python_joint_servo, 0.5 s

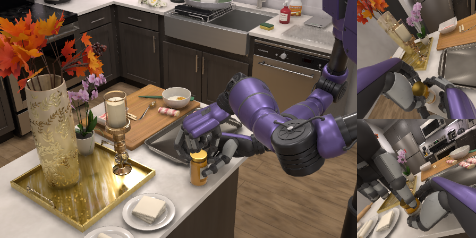R joints -9 19 -37 108 120 51 -26, 664 -195 79, 80 46 -39, 50 -87 0, 64, tips 26 34 218, 42 123 219, 11 126 219, -18 75 98, -39 73 89. L joints 66 -2 -95 88 28 -85 90, 666 -191 144, 0 1 -100, -100 7 0, 59, tips 28 -39 217, 42 -123 219, 10 -124 218, -17 -75 98, -39 -73 89. Torso joints 779. Camera 925 1186 1149, -11 -85 -52, -99 14 -1
right.servo_j([-0.161, 0.337, -0.653, 1.876, 2.097, 0.894, -0.456])
right.gripper.move(0.064)
right.move_thumb(0.026, 0.034, 0.218)
right.move_index(0.042, 0.123, 0.219)
right.move_middle(0.011, 0.126, 0.219)
right.move_ring(-0.018, 0.075, 0.098)
right.move_little(-0.039, 0.073, 0.089)
left.servo_j([1.159, -0.029, -1.655, 1.533, 0.495, -1.485, 1.576])
left.gripper.move(0.059)
left.move_thumb(0.028, -0.039, 0.217)
left.move_index(0.042, -0.123, 0.219)
left.move_middle(0.010, -0.124, 0.218)
left.move_ring(-0.017, -0.075, 0.098)
left.move_little(-0.039, -0.073, 0.089)
torso.move(0.779)

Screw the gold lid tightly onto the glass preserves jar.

right.servo_j([-0.159, 0.336, -0.654, 1.874, 2.091, 0.892, -0.453])
right.gripper.move(0.049)
right.move_thumb(0.027, 0.059, 0.213)
right.move_index(0.040, 0.112, 0.217)
right.move_middle(0.011, 0.114, 0.216)
right.move_little(-0.038, 0.073, 0.089)
left.servo_j([1.200, 0.074, -1.679, 1.595, 0.563, -1.210, 1.279])
left.gripper.move(0.044)
left.move_thumb(0.028, -0.062, 0.213)
left.move_index(0.040, -0.113, 0.217)
left.move_middle(0.010, -0.112, 0.215)
left.move_ring(-0.018, -0.075, 0.098)
left.move_little(-0.038, -0.073, 0.089)
